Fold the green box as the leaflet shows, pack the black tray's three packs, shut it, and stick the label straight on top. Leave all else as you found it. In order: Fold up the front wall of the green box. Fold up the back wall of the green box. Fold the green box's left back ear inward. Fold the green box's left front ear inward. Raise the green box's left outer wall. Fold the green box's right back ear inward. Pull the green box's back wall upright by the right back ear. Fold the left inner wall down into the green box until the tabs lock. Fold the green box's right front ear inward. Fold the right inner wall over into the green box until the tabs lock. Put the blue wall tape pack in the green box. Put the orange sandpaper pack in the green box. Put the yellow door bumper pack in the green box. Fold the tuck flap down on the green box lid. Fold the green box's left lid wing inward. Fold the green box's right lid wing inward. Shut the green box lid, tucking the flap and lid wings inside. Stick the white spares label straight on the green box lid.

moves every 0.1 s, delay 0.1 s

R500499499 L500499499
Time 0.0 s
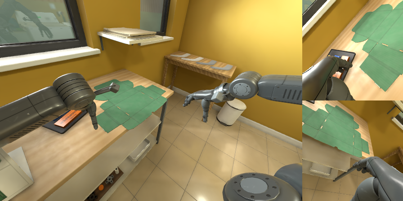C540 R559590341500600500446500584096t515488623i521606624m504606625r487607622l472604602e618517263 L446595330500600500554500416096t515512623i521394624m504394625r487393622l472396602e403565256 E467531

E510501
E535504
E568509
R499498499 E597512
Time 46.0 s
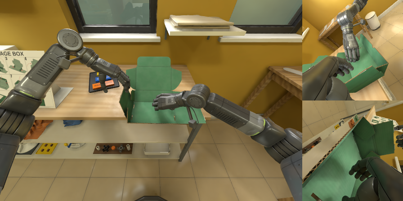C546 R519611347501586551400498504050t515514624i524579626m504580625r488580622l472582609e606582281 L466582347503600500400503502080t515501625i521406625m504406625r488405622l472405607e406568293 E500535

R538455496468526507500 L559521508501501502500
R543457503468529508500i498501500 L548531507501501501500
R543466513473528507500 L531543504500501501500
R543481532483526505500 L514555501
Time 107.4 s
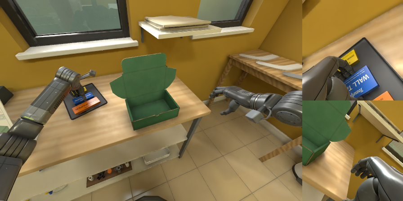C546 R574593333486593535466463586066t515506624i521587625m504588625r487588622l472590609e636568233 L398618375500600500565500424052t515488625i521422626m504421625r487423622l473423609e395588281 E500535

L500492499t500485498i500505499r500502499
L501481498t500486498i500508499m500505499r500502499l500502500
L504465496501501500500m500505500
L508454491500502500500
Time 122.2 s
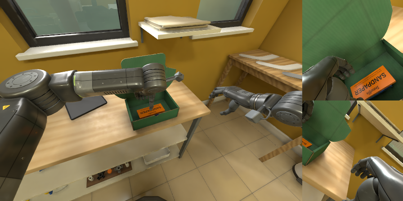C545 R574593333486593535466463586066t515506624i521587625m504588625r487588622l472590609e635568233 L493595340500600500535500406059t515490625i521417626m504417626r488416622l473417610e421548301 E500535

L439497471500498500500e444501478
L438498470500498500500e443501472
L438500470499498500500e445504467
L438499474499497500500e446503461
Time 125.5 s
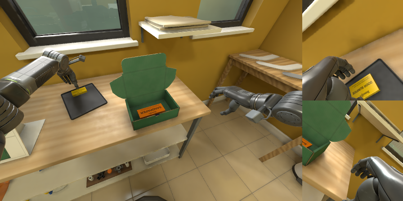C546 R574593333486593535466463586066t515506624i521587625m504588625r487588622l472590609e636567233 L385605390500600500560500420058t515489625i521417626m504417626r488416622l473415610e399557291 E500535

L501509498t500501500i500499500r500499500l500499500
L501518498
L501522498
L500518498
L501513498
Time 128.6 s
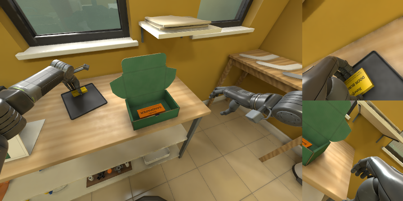C546 R574593333486593534466463586066t515506624i521587625m504588625r487588622l472590609e636567233 L386614389500600500560500420046t516484624i521424625m504425625r487426622l472427610e397561289 E500535

L515452483500502500500t499487498e483476487
L522456476500503500500e480479483
L531470467499504500500
L539483459499504500500
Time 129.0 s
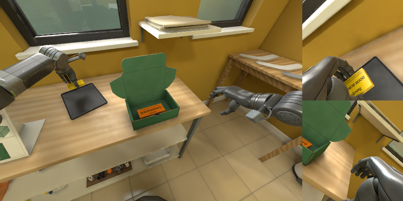C546 R574593333486593534466463586066t515506624i521587625m504588625r487588622l472590609e636567233 L393596381500600501557501418045t515485624i521424625m503425626r487426622l472428610e388552282 E500535

L544494454499505500500
L547497452500505500500
L549499450500505499500e486498483
L549499450499505499500e490496487
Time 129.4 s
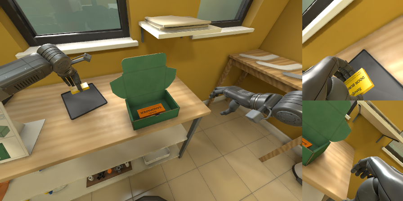C546 R574593333486593535466463586066t515506624i521587625m504588625r487588622l472590609e636568233 L411593363499600501552501415045t515485624i521424625m503425626r487426622l472428610e381552274 E500535

L548499450499506499500
L548500450499506500500
L548499451499505500500
L549499451499505499500
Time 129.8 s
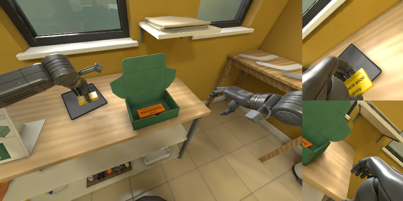C545 R574593333486593535466463586066t515506624i521587625m504588625r487588622l472590609e636568233 L427594346499600501546501411045t515485624i521424625m503425626r487426622l472428610e379552272 E500535

L549499454499505499500t498486498e510493512
L549500457499505499500
L552500470499505500500
L555500491499504500500
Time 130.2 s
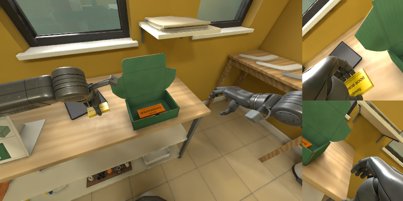C545 R574593333486593535466463586066t515506624i521587625m504588625r487588622l472590609e636568233 L446593328500600501540501408045t514485624i521424625m503425626r487426622l472428610e382550276 E500535

L559501511
L560502523499501499500e555496540
L561502528500502499500e558495535
L560500530
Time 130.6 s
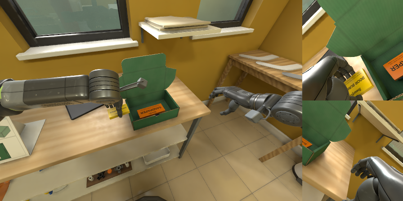C545 R574593333486593534466463586066t515506624i521587625m504588625r487588622l472590609e636568233 L469594329500600500537500407045t514485624i521424625m503425626r487426622l472428610e400549291 E500535

L557503529
L552508527
L541517524500501500500
L529525520
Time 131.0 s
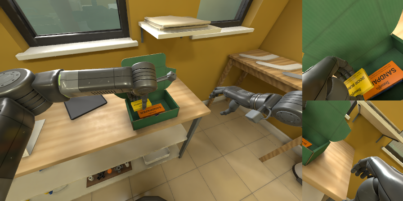C546 R574593333486593534466463586066t515506624i521587625m504588625r487588622l472590609e635568233 L494597342500600499535500407045t514485624i521424625m503425626r487426622l472428610e427550302 E500535

L516529514e521514505
L508527508e511512502
L502521503
L500514500
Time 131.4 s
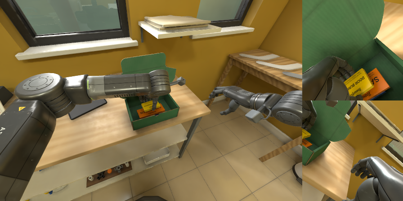C546 R574593333486593535466463586066t515506624i521587625m504588625r487588622l472590609e635568233 L501608347500600499535499406045t514485624i521424625m503425626r487426622l472428610e433555303 E500535

L499509499
hold
hold
hold
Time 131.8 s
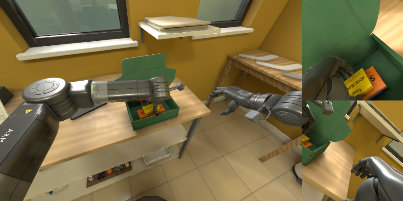C545 R574593333486593535466463586066t515506624i521587625m504588625r487588622l472590609e635568233 L501611347500600500535500406045t514485624i521424625m503425626r487426622l472428610e433557304 E500535

hold
hold
hold
L498499500
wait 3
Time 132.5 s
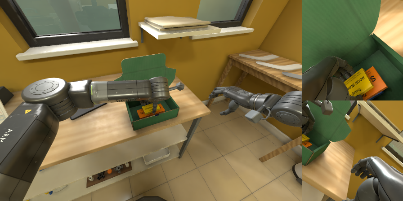C545 R574593333486593535466463586066t515506624i521587625m504588625r487588622l472590609e635568233 L501611348500600500535500406045t514485624i521424625m503425626r487426622l472428610e433557304 E500535

R477483501507498504500 L499497499t500490499i500504500m500504499
R455468503515495507500 L499495498t500497500i500502500m500501500r500501500
R442459505519494509500 L497486496t500501500i500499500m500499500r500499500l500499500
R442459505519494509500 L495477493501500500500t500501500i500499500r500498500l500498500
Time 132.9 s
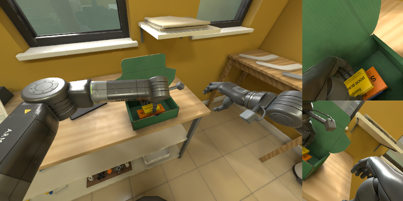C545 R562585334479587545465450579066t515506624i521587625m504588625r487588622l472590609e634572237 L501610347500600499535500406047t514486625i521424625m503425626r487426622l472428610e433557304 E500535

R442458505519494510500 L493464491502501500500t500501500i500498500m500498500r500497500l500497500
R443459505519493510500 L491456488504503499500t500502500i500497500m500497500r500497500l500497500e485476496
R446462505518494509500 L485453487512510498500t500505500i500494500m500493500r500493500l500493500e469474491
R452467504515495508500 L478455486520517498500t500509500i500489500m500488500r500487500l500486500
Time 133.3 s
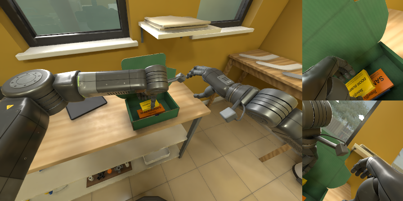C546 R537566338463567565468425558066t515506624i521587625m504588625r487588622l472590609e621590256 L497593343501600507529507405053t514489625i521420625m503421626r487421622l473424610e425547301 E500535

R467477502511497506500 L472458486527523498500t500513500i500485500m500485500r500485500l500484498
R483488501506498503500 L469461486530527497500r500487499l500488498
R494495500 L468462487532529497500t501506500l500492497
L469462487533529496500e425512449
